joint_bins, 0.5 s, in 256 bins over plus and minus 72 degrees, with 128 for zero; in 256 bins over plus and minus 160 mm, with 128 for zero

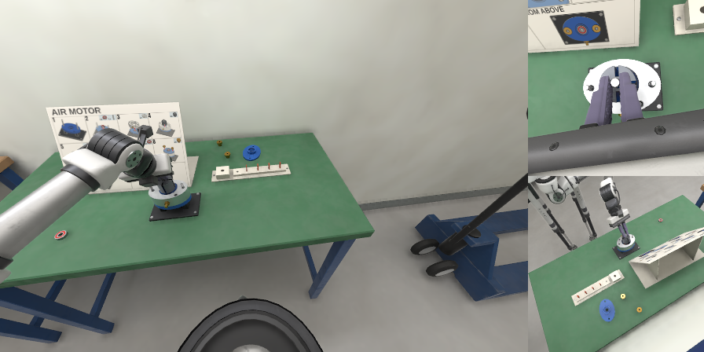R joints -93 99 78 121 97 67 -39, 712 225 154, 57 6 -82, 11 -99 0, 11. Torso joints 601. Camera 252 -13 547, 72 -12 -69, -16 -99 0

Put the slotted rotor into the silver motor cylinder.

128 126 131 129 131 127 127 0 128
